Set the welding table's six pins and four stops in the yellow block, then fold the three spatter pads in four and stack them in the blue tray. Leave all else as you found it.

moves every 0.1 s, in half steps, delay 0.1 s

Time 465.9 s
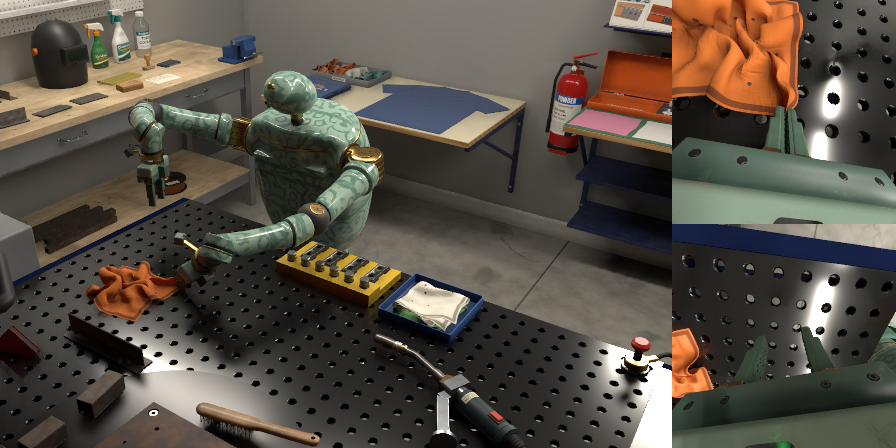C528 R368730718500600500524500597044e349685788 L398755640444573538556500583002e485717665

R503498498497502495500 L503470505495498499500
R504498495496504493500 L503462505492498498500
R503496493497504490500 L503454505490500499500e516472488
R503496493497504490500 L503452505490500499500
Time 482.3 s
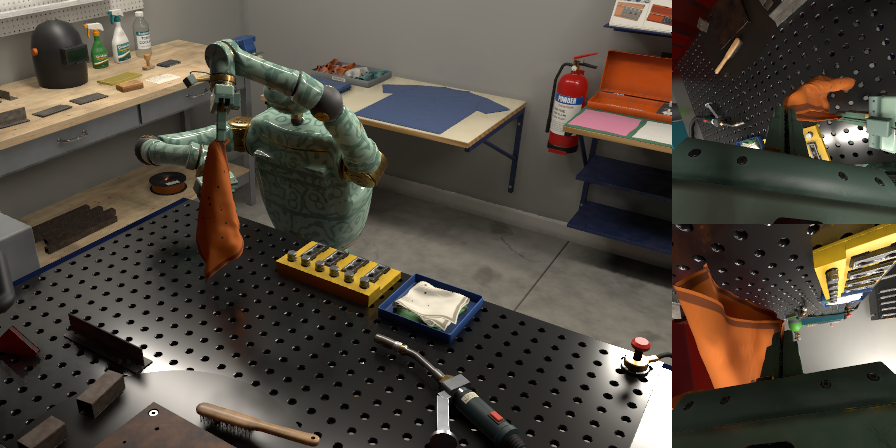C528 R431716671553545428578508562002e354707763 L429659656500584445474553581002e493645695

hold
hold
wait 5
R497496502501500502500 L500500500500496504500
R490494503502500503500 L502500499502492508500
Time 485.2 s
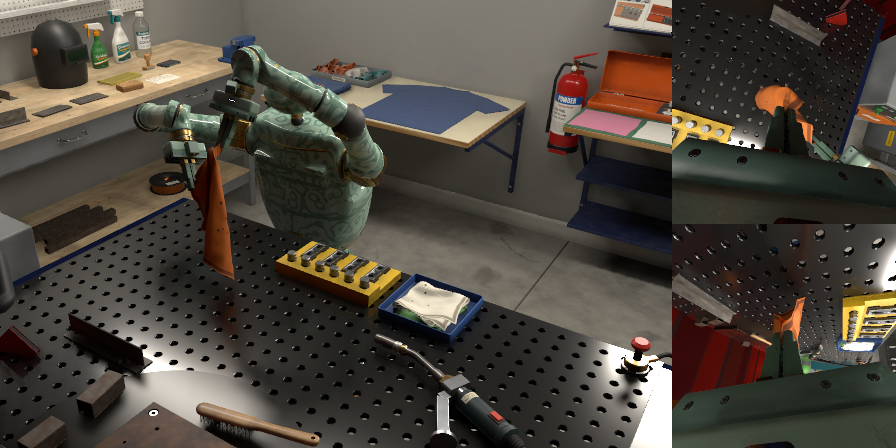C528 R404701680525574437570530564002e354684773 L429662653467587463410483540002e508652679

R475480505506500515500 L499504498517482520500
R475480505504500514500 L499504498517482520500
R478480506504500514500 L499504498518482519500
R477480504506502515500 L498504497517480518500
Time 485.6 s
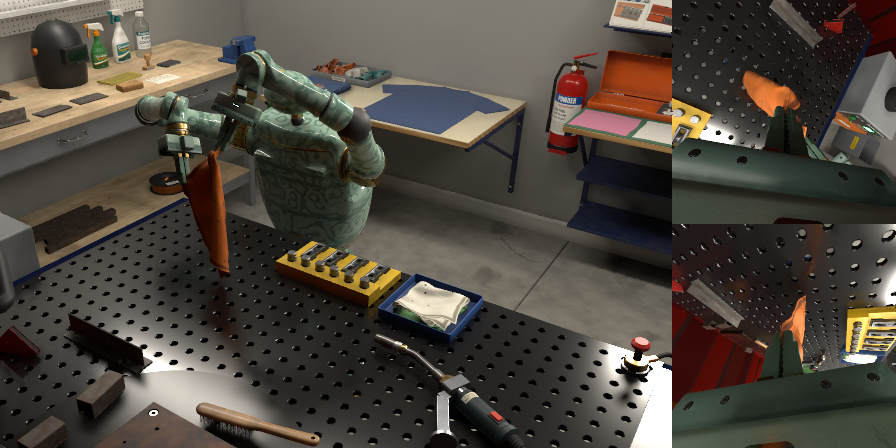C528 R398698681518578440567535565002e355679774 L429663652459586469409466524002e512654676

R477480504506502515500 L498504497516480519500
R475480505504500514500 L499502498517482520500
R475478505504500514500 L499502498518482519500
R477480504506502515500 L497504499518482519500
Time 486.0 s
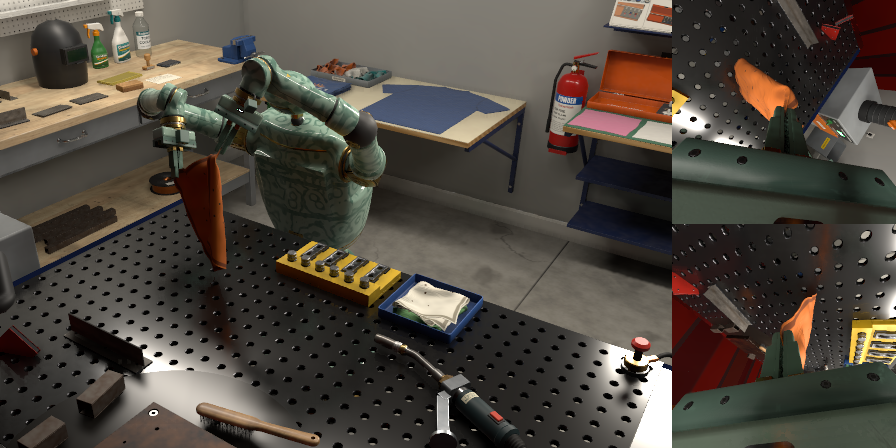C528 R393693682509582443564539567002e357674774 L428664651452584474413451506002e515656674

R477480504506502515500 L496506498517482518500
R477478504504500514500 L498506497521482515500
R477478504504500514500 L498510497524486513500
R476478503505500516500 L496512498526488512500
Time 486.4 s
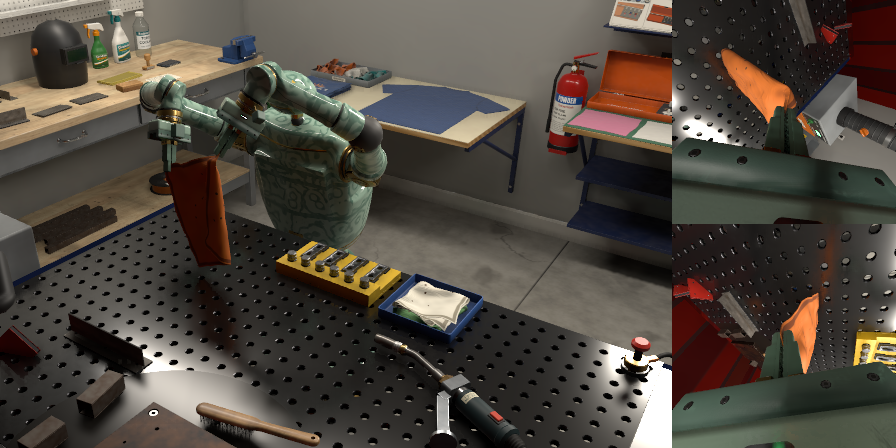C528 R388689683500585447560542568002e360669774 L427666650445581479420442487002e519658672

R478478499505500516500 L498514497528488511500
R479478501505500516500 L496514498529488510500
R481478500505502513500 L495514496528490511500
R480478498505502513500 L495514496528490511500
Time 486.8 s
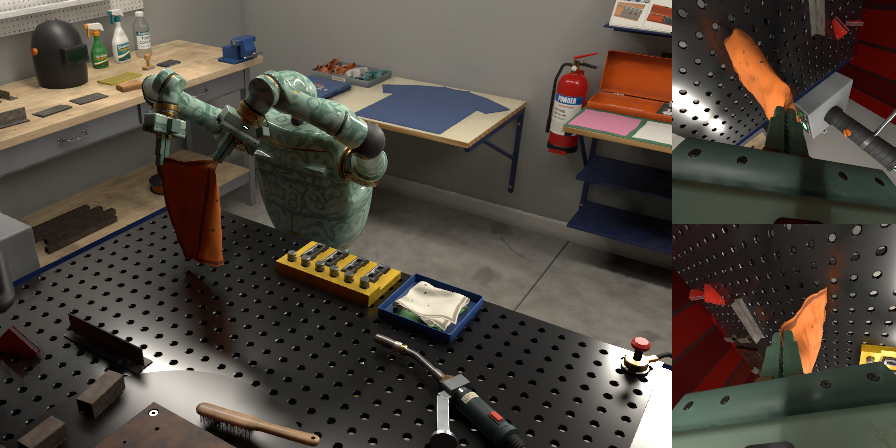C528 R383685683491586450555546570002e363664774 L426669650440579491427440468002e520661669

R481476495505500516500 L496514498528488511500
R482476497505500516500 L496514498527488510500
R485478498504500514500 L496512498526490508500
R486480497504500511500 L496510498524492509500
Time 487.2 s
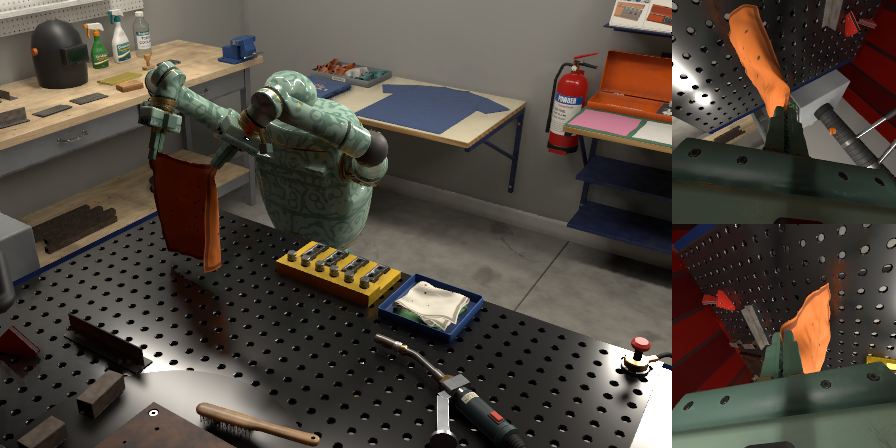C528 R379680682482587454551548571002e368659772 L425673649434575501435443450002e522666666

R487484498502502508500 L497508499519492508500
R493488500501502506500 L500506500512494504500
R497492502500500504500
hold
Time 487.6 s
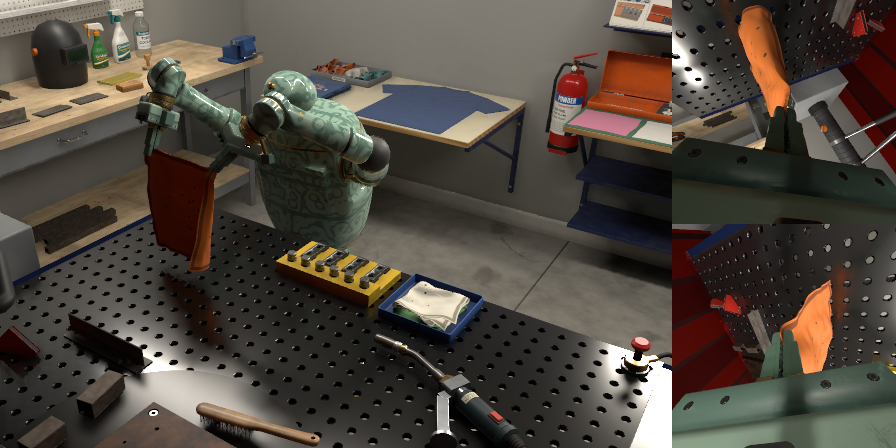C528 R377677681477587456549550572002e371657771 L425675648431572507440447440002e524669664

L500498500500500500500
hold
hold
hold
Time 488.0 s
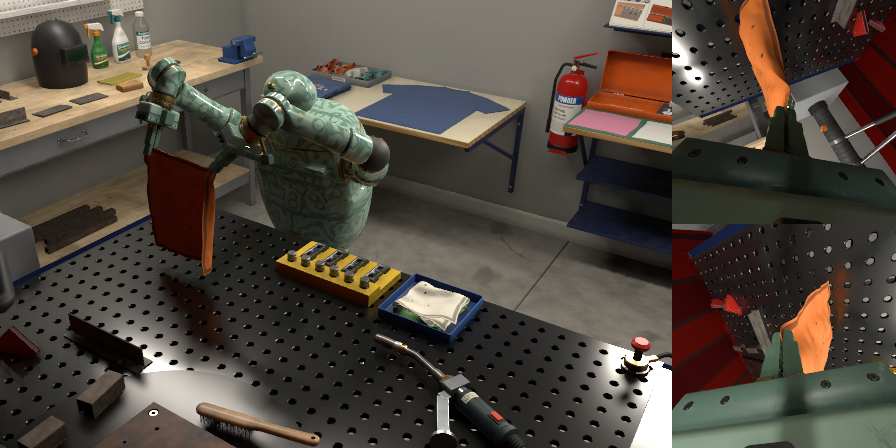C528 R377677681477586456548550572002e371656771 L425675648431572507440447440002e523669664

hold
hold
hold
hold
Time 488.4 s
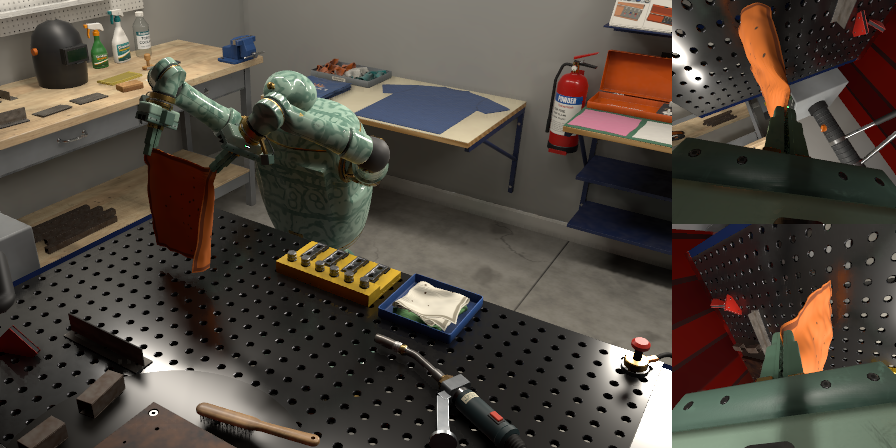C528 R377677681477586456548550572002e371656771 L425675648431572507440447440002e523669664

hold
hold
hold
hold
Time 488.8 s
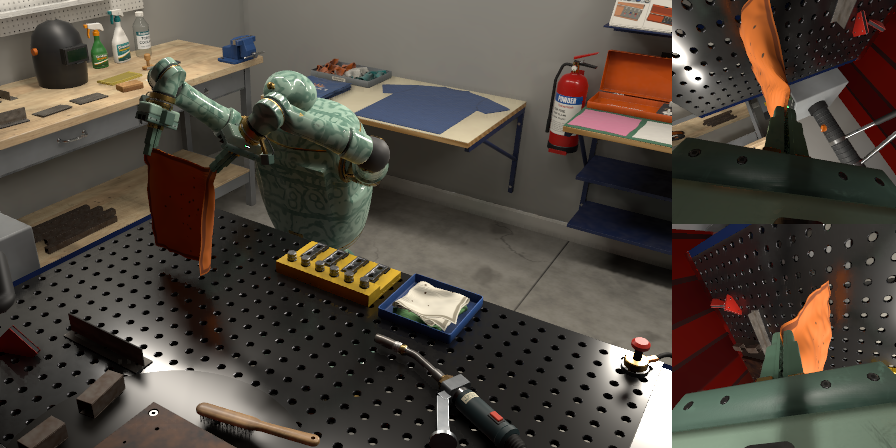C528 R377677681477586456548550572002e371656771 L425675648431572507440447440002e523669664

hold
hold
hold
hold
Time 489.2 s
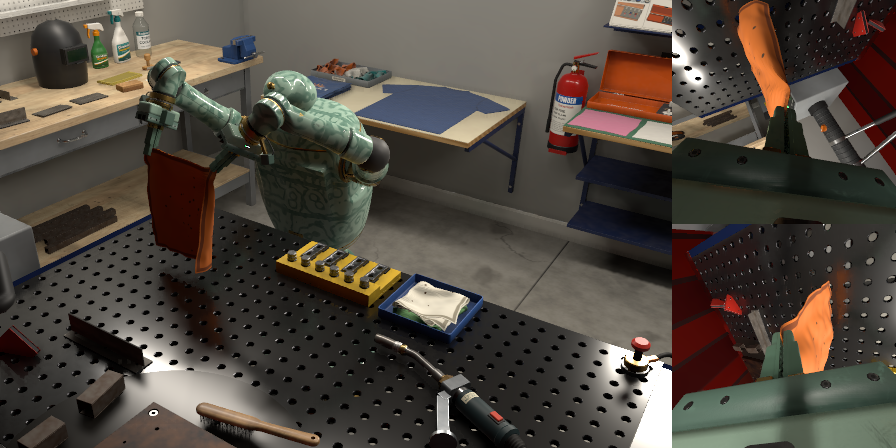C528 R377677681477586456548550572002e371656771 L425675648431572507440447440002e523669664

hold
hold
hold
hold
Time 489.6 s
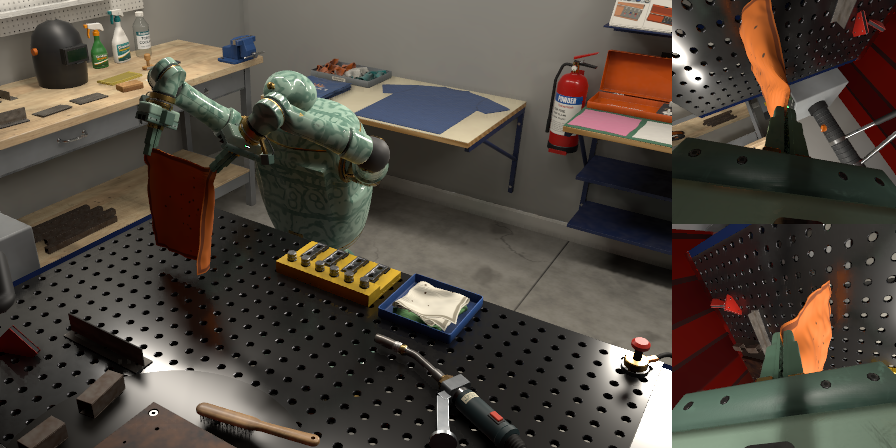C528 R377677681477586456548550572002e371656771 L425675648431572507440447440002e523669664

hold
hold
hold
hold
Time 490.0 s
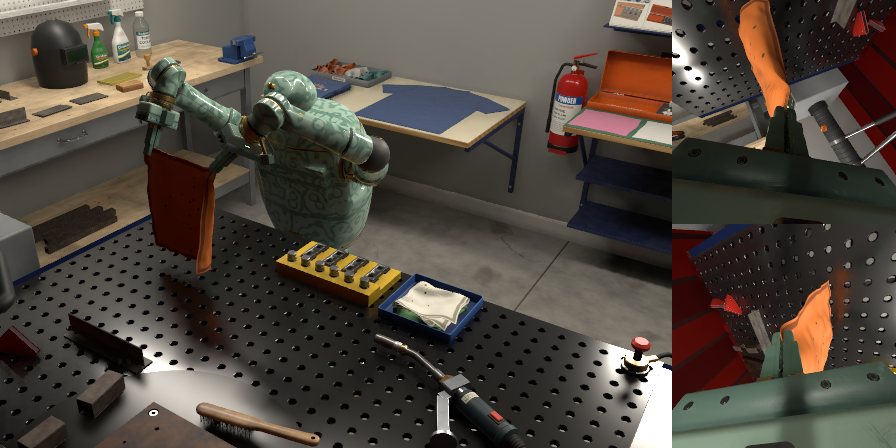C528 R377677681477586456548550572002e371656771 L425675648431572507440447440002e523669664

hold
R500504500 L501504502
R498512501 L500512500
R497520499 L499522498
R497526499 L497528499503500501500
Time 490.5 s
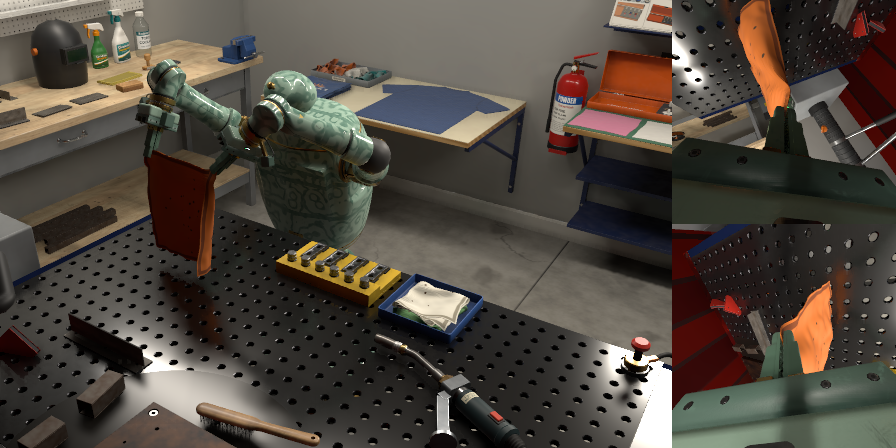C528 R376679681477586455548550572002e371657771 L424677648431572507440447440002e524669664

R498532504 L498532501
R498534508 L501534506503500498500
R500530516502500499500 L504534514
R502528522503500498500 L503532521503498498500
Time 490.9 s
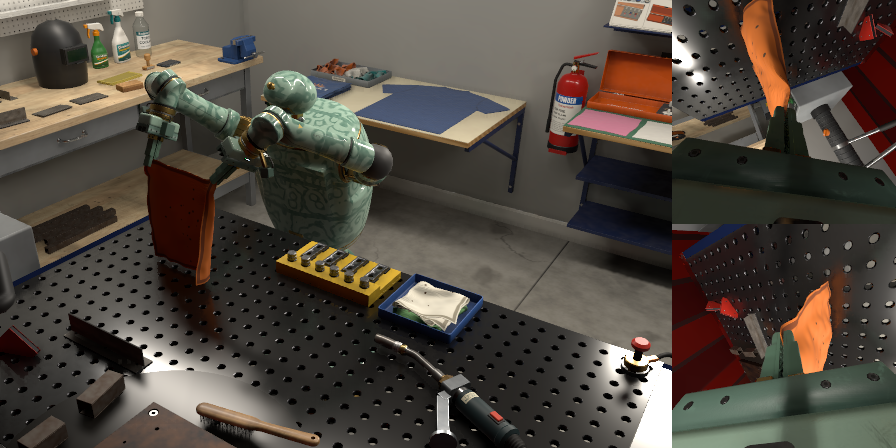C528 R376686682477586456548550572002e367660772 L424684648431572508439449439002e525673662

R504526526503498498500 L505528525503498498500
R506526529503498498500 L506526529503500498500
R507524531503500498500 L507524531503500498500
R507522531505500497500 L509524530504500495500
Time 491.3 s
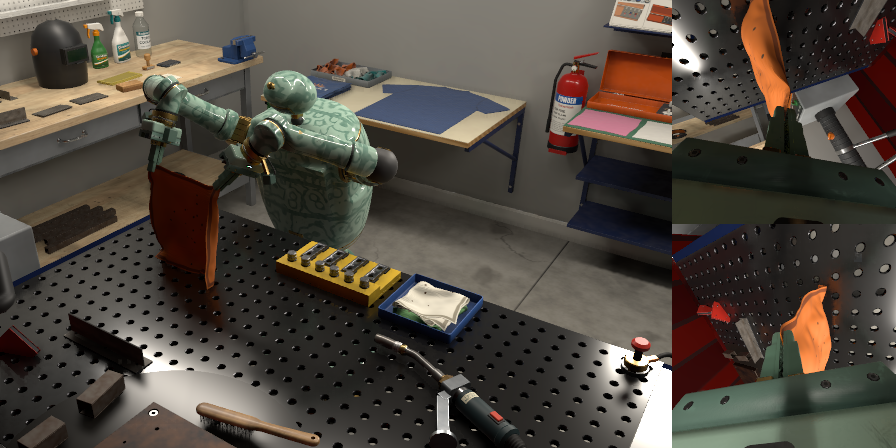C528 R376692687478588457549548573002e364663775 L425690654432573509439451438002e529675661

R507522531505500497500 L510524532
R509524530505500497500 L510524532503500498500e515498502
R510522532 L511522533505500497500
R510520532503500498500 L512520532505502497500
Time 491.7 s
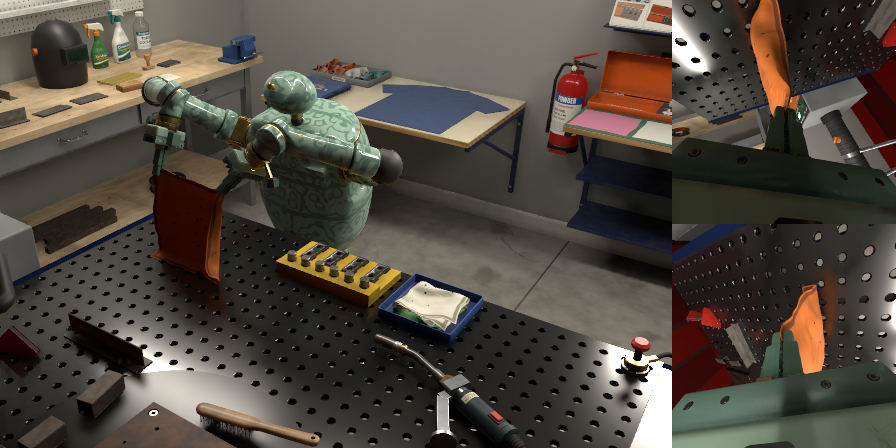C528 R378697693480590460550544574002e361665779 L427696660433574511438454437002e532676661

R510520532505500497500 L512520532505500497500
R511524531505500497500 L511522531505500497500
R513524530505500497500 L511522531
R513522530505500497500 L514524531504500495500
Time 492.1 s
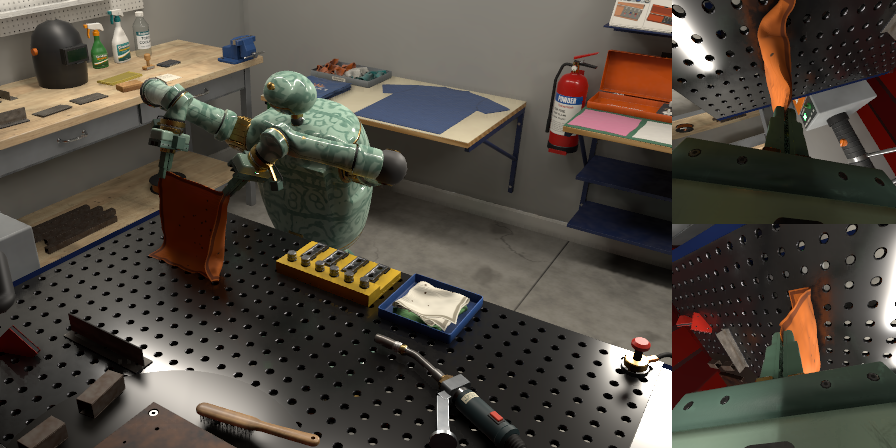C528 R380702700481591463551541576002e358667783 L429700667435575514437457435002e535676661

R513522530505500497500 L514524531504500495500
R515522529505500497500 L516522530505500497500
R515522529505498497500 L516522530505500497500
R515522529505498497500 L516522530507500496500
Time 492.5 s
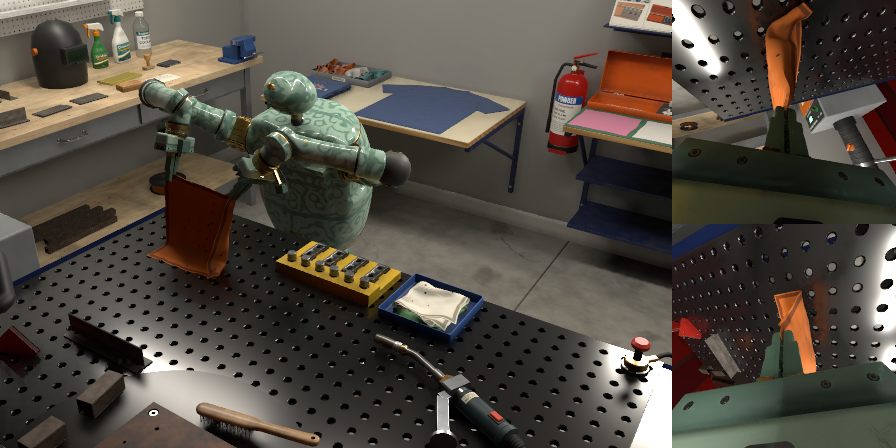C528 R383707706483593466552538577002e357669786 L432706673436576516436460434002e537677661

R515522529505500497500 L515524529
R515522529507500496500 L515524529504500495500
R515522529507500496500 L517522529504500495500
R515522529504500495500e497504514 L517522529507500496500
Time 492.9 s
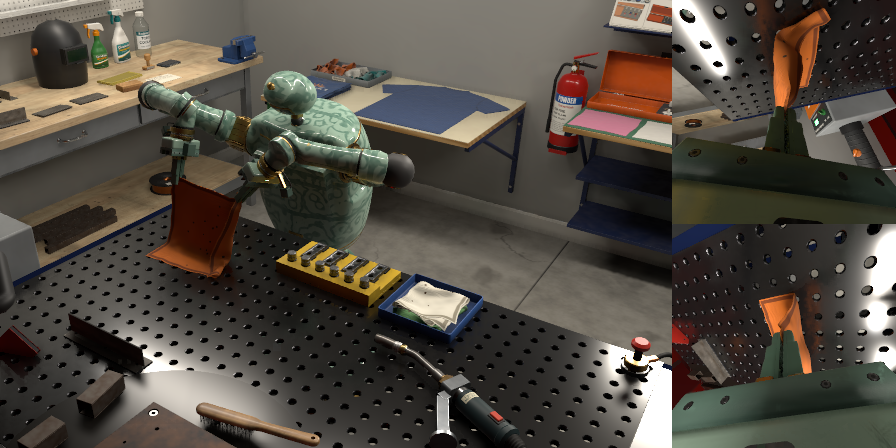C528 R386712711486594470552533578002e355671789 L435711680439577519435465433002e539679661

R516522527504500495500 L516524527505500497500
R516522527505500497500 L516524527505500497500
R516524527505500497500 L516524527505502497500
R518522526505500497500 L518524526505500497500
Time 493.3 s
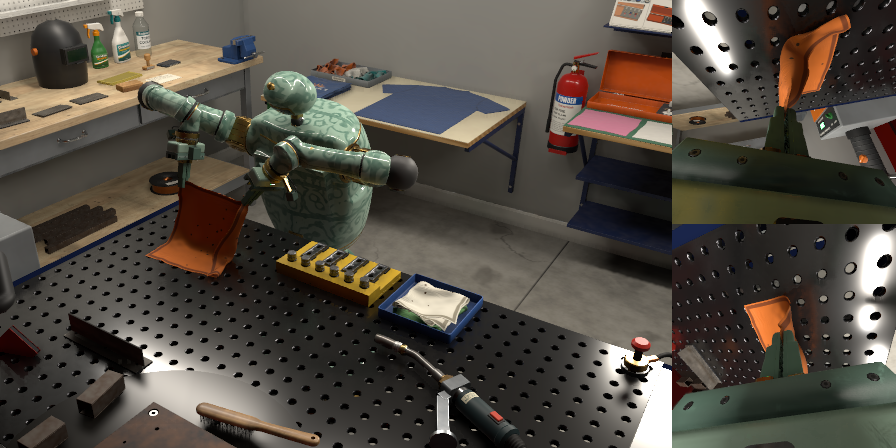C528 R389718717488595473553530579002e354672791 L438716685440577522434468431002e542680661

R518522526505500497500 L518524526504500495500
R518524526505498497500 L518524526504500495500
R517524525505498497500 L518524526505500497500
R517522525505500497500 L518524526505500497500
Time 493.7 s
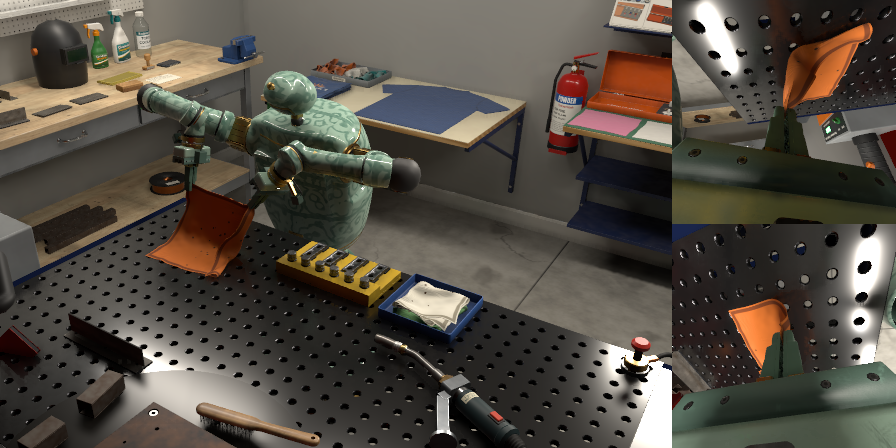C528 R392723723490596476553526581002e353674792 L442721691442578524434472430002e544681661

R517520525505500497500 L517522525505500497500
R513518522505500497500 L516518523504500495500
R510514517 L512514516
R509510511502500496500 L509510511503502498500
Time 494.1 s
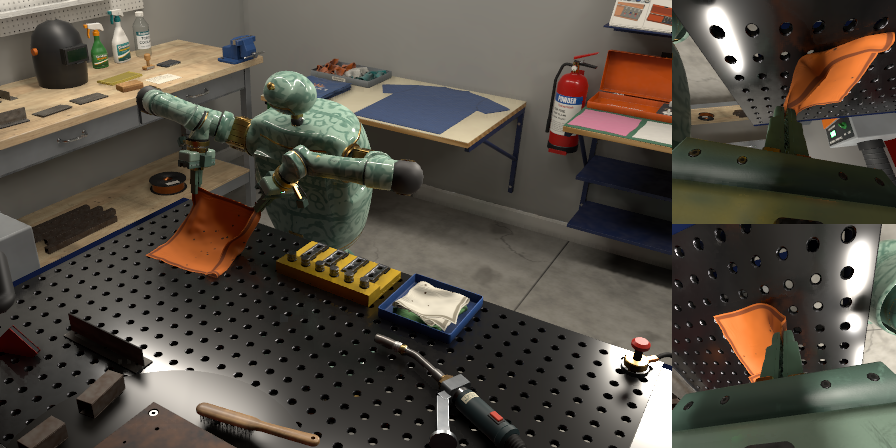C528 R395727727492597479554522581002e352676793 L445726696444578527433476430002e545683661

R507504508 L504506507
R502500503 L502502503
hold
hold
R501502502 L501502502497504499500
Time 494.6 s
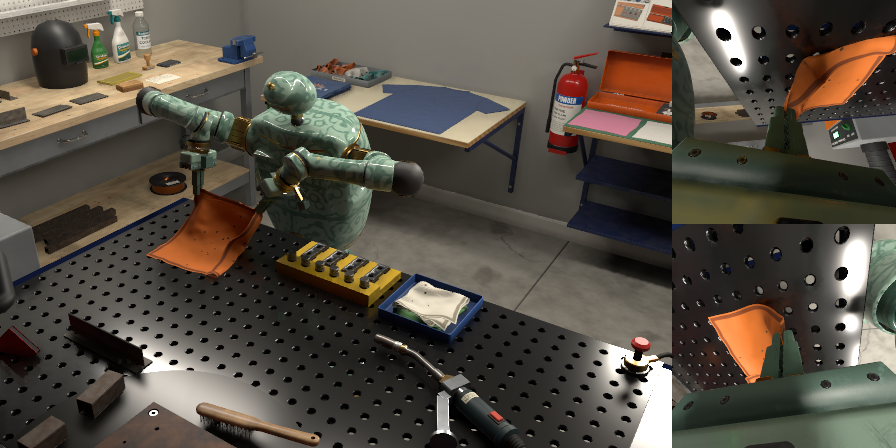C528 R396728728493598480554521581002e351677793 L446727697445578528432477430002e546684661

R502506503502500499500 L502504503494508501500
R503508505503500498500 L505508504492514502500
R504510507503500498500 L506512506491518501500
R504512507505500497500 L507514508488522500500
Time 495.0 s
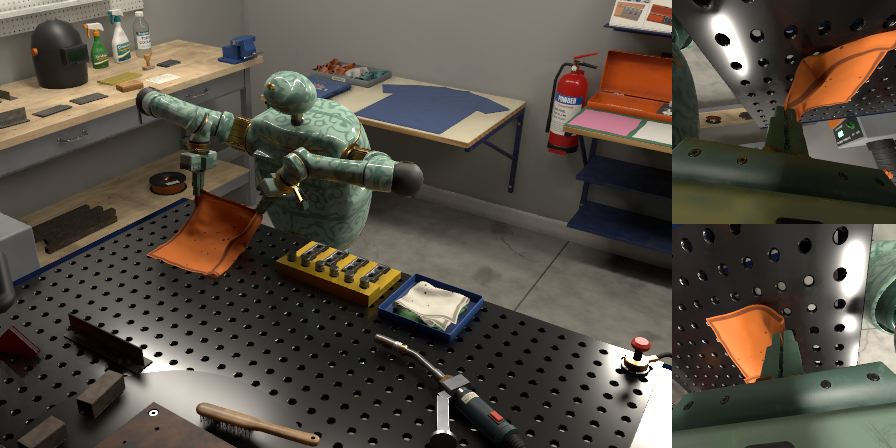C528 R397729729494598481555520582002e351677793 L446728698445579528429474435002e546685661

R505514509505500497500 L505514509487524501500
R505514509505500497500 L506516510487526501500
R505514509505500497500 L508516509487526501500
R505514509505500497500 L507516508488526503500
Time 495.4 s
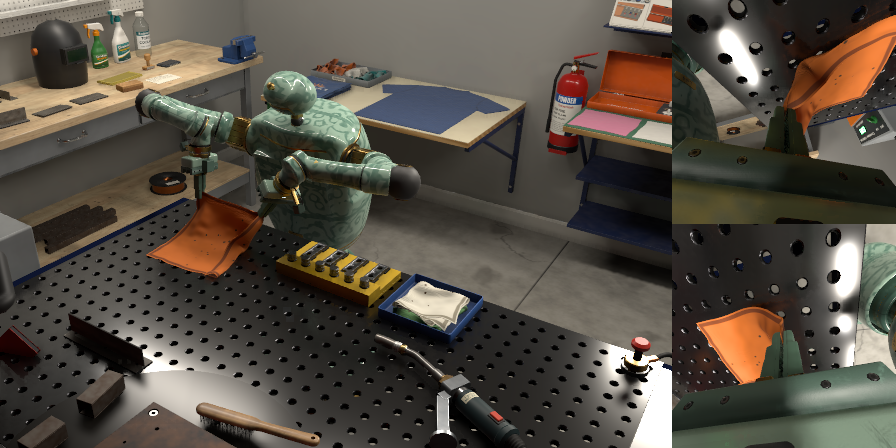C528 R397732730496599484555516582002e351679792 L448732699450581530419468451002e544686660

R505516509505500497500 L507518508486526504500
R507514508505500497500 L507516508485526502500
R507514508503500498500 L507516508487526501500
R505514509503500498500 L507516508487526501500
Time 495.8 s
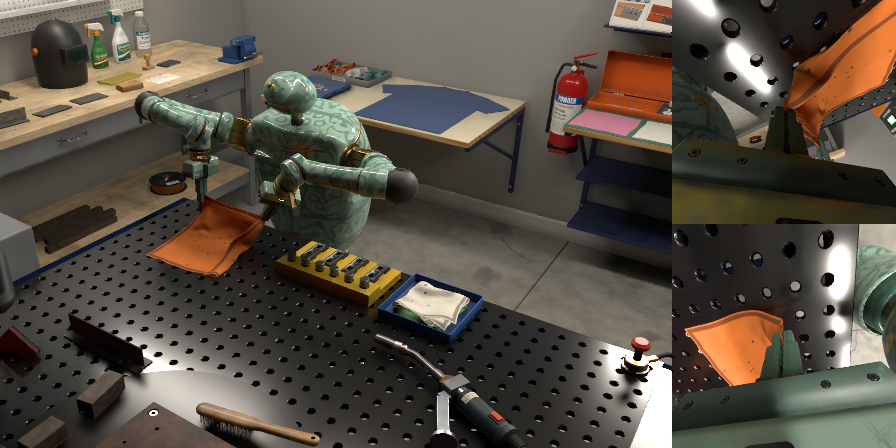C528 R399736732498599488555511583002e350680792 L449735701454583531412463471002e542688659

R504514507503500498500 L507516508485526502500
R504512507503500498500 L508518509485526502500e489502497
R505514509503500498500 L508518509487526501500e489500497
R505514509503500498500 L508518509487526501500e489500497
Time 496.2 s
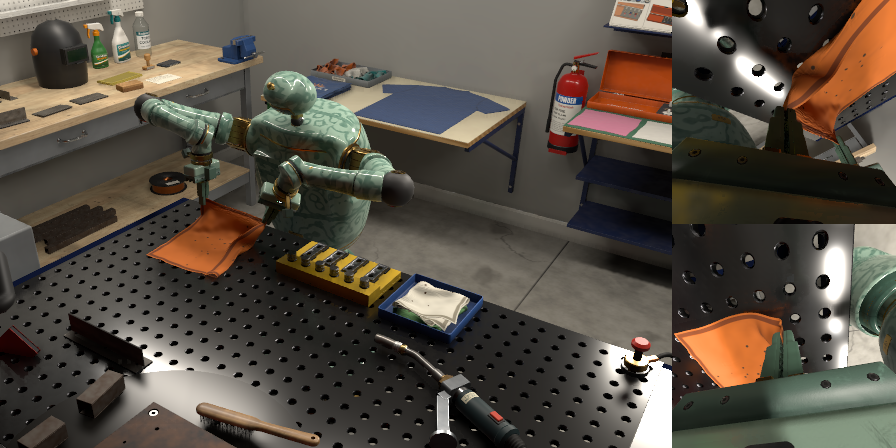C528 R399739733499599490555509583002e350682791 L450739702459586531409460492002e539690658

R505514509503500498500 L508518509487524501500
R505514509502500496500 L508518509487524501500
R505514509502500496500 L510518508487526501500
R503512510503500498500 L507516508487524501500
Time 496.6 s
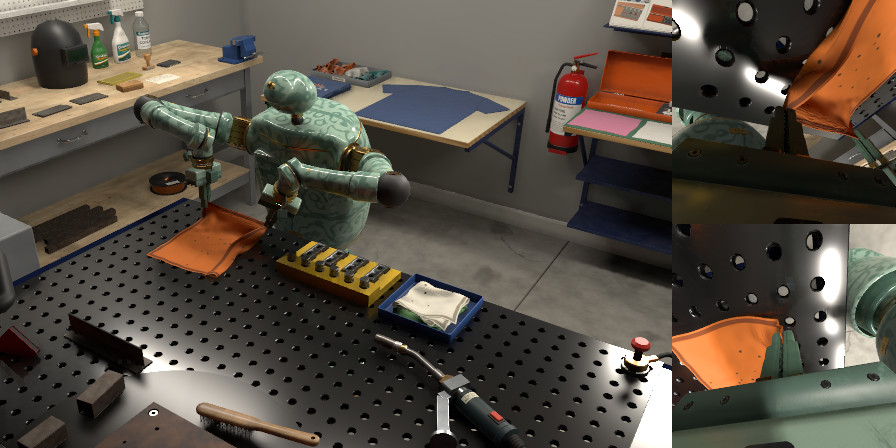C528 R401742734501600492556506583002e349683791 L452743704464588530410459513002e537690657

R502510508 L507514508488522503500
R501508506502500499500 L508512505491516501500
R503506505502500499500 L507508503493512500500
hold
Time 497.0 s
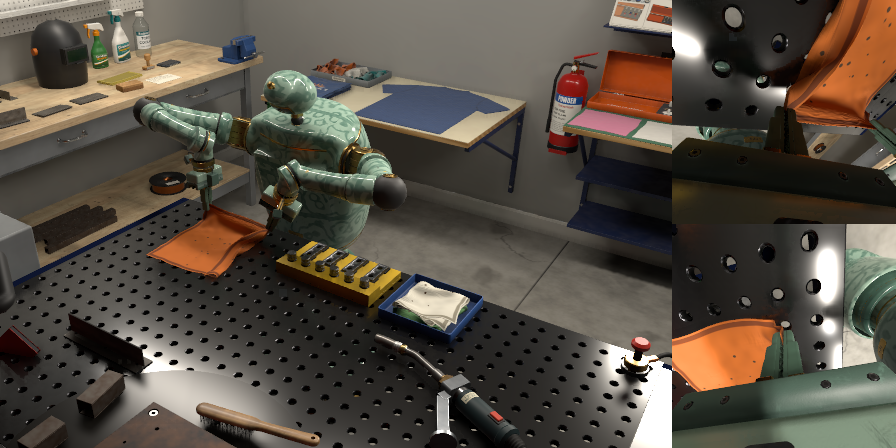C528 R401745736502600494555504583002e349685790 L453746706466590528414458530002e535692657

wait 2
R501498502 L501498502500500500500
hold
L502500499
L502500499
R498500501500500500540 L502500499500500500540
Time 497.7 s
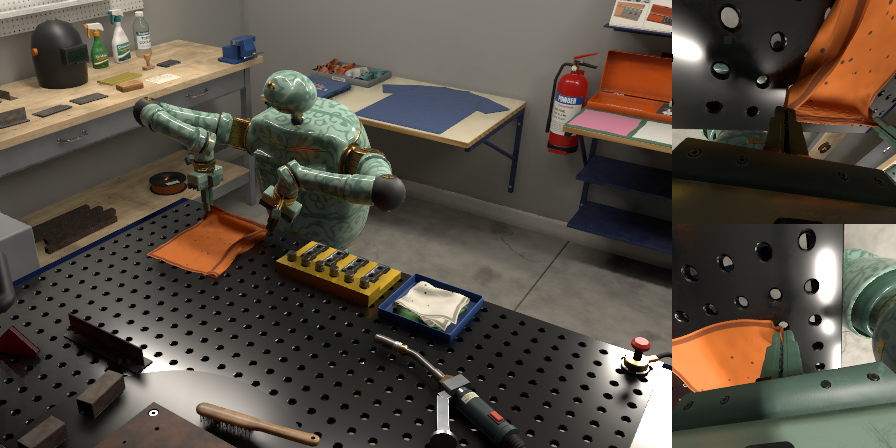C528 R402745736502600494556504583002e349685790 L453747706467590528415458533002e534692656

R498500501500500500540 L503498501500500500540
R500498500500500500524 L501498502499500498536
hold
R501496502500500500507 L502496499497500499506
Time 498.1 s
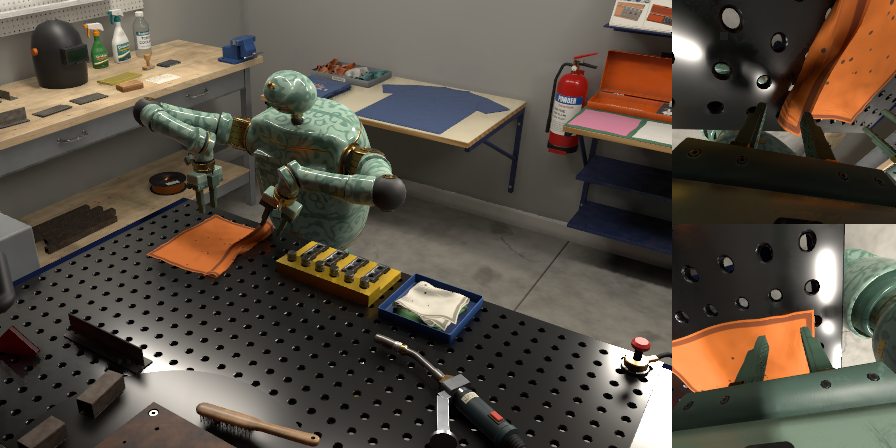C528 R402745736502600494556504583043e349685790 L453747706467590528415459533044e534692656

R499494503 L506490499496506500500
R499488503502500499500 L508480498490512499500
R501484502503500498500 L510472497486516499500
R502480503503500498500 L507466496483520499504
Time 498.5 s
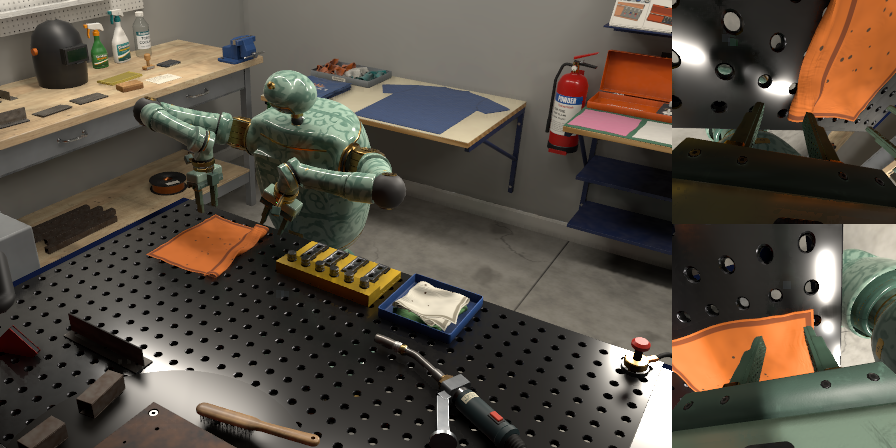C528 R402744736503600495556503583050e349685791 L454745706469591526417461539050e534690657

R502478503503500498500 L505466492483524499500
R502476503505500497500 L499468491483528499500
R500476500505500497500 L496474489487530498500
R498476497505500497504 L493480488489532497500
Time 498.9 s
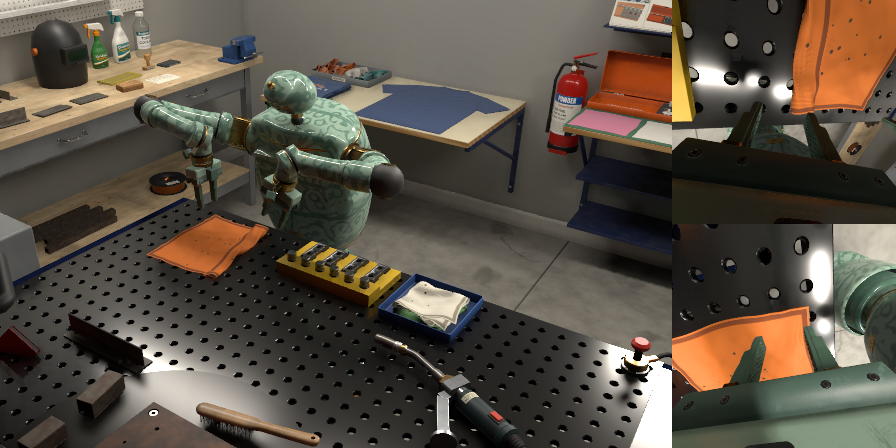C528 R402740737505600498556499583050e350683791 L454738704473594519425467557054e532684658

R499476494 L489482486490532499500
R497478490 L489482486490532499500
R495482487498500501500 L489484486489532497500
R494482485 L489484486487532498500
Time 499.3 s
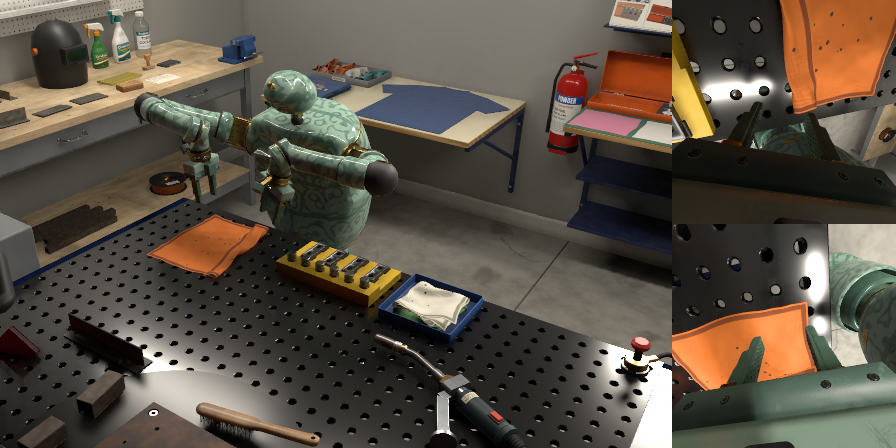C528 R401735735506600500555497583054e350681790 L452734701478596518440473576054e528683658

R492482484498500501500 L487484487487532498500
R492484484 L488482484490532499500
R492484484498500501500 L488482484490532499500
R492484484 L488484484487532498500
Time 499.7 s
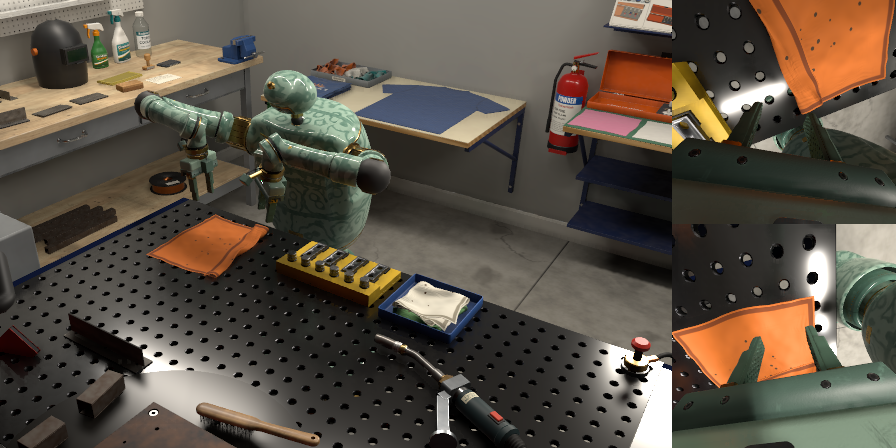C528 R400731732506600499556498583054e351679789 L450731697484598514460480590054e524681659

R492486484498500501500 L486486485487530498500
R491488482 L486488485490530499500
R490490480499500503500 L486490485490532499500
R490492480 L487492487492532498500
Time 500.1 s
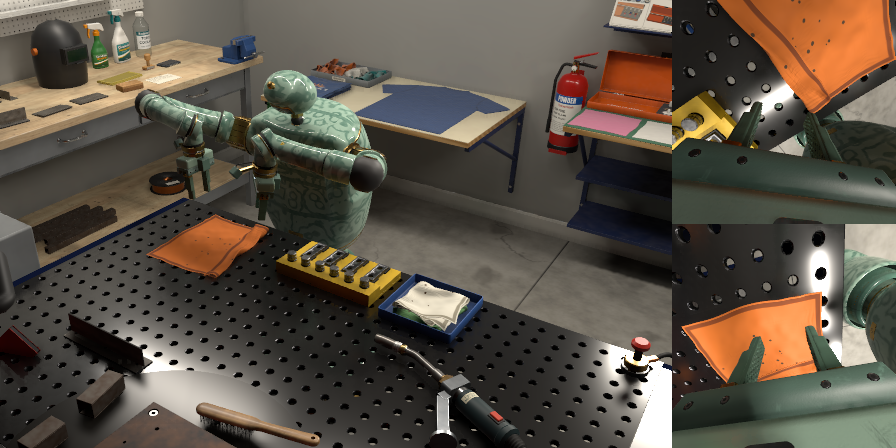C528 R398728728505600498556499583054e352677787 L447728694488599510482488598054e519680659

R490494480499500503500 L487494489492532495500
R489498481 L487496489492534495500
R488502479499500503500 L487498489493534497500
R489504478502500503500 L486500488493532497500
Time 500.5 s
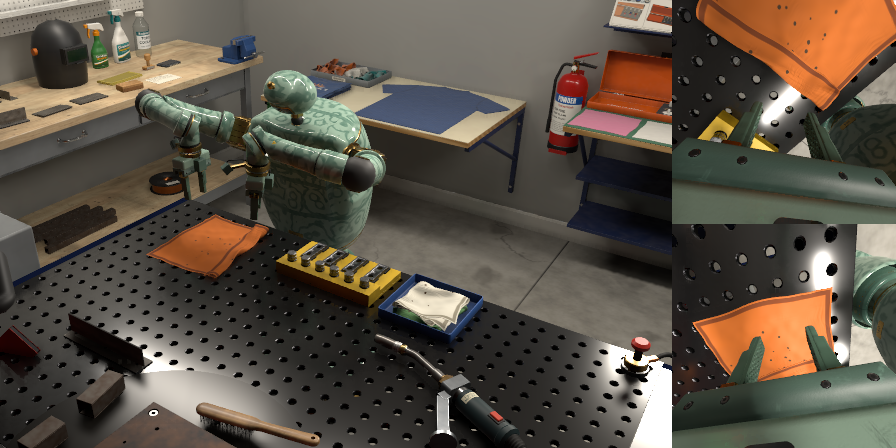C528 R396727723504600498555500583054e353676785 L444726691492599507507494600054e514681659

R490504480 L486500488493532497500
R489504481501500502500 L485500490493532497500
R489506481499500503500 L485502490495532496500
R490506483499500503500 L487502489495532496500
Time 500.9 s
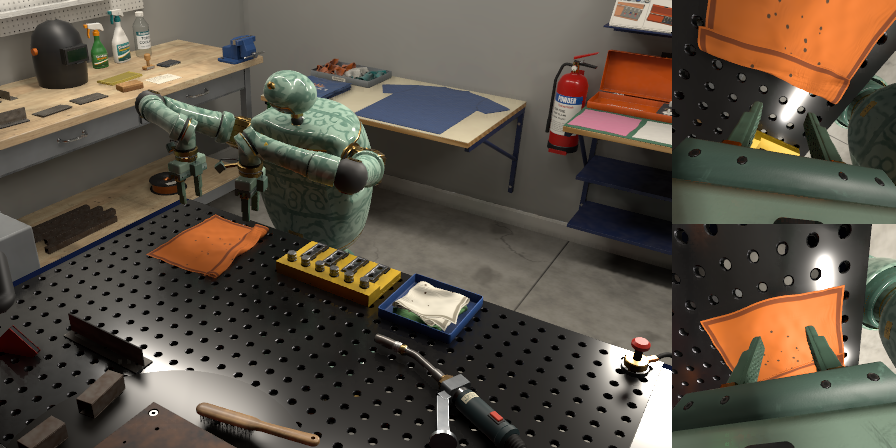C528 R393728719502600499555499583054e354676781 L441727688496600504531498595054e509682660

R491504482501500502500 L487500489493530497500
R494502485501500502500 L488500491495526499500
R494502490 L491500493496518498500
R496502493 L495500496497512499500
